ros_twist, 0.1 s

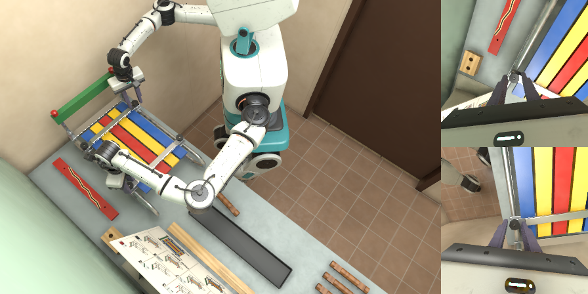R 509 -24 145, 0 0 -100, 86 51 0, 38. L 502 350 146, 0 0 -100, -12 -99 0, 38. Base. Camera 205 801 1255, -4 -47 -88, -100 5 2

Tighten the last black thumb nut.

right_twist: {linear: {x: 0.000, y: 0.000, z: 0.000}, angular: {x: 0.00, y: 0.00, z: 0.00}}
right_gripper: {position: 0.020}
left_twist: {linear: {x: 0.000, y: 0.000, z: 0.005}, angular: {x: 0.00, y: 0.00, z: 0.00}}
left_gripper: {position: 0.020}
cmd_vel: {linear: {x: 0.000, y: 0.000}, angular: {z: 0.00}}
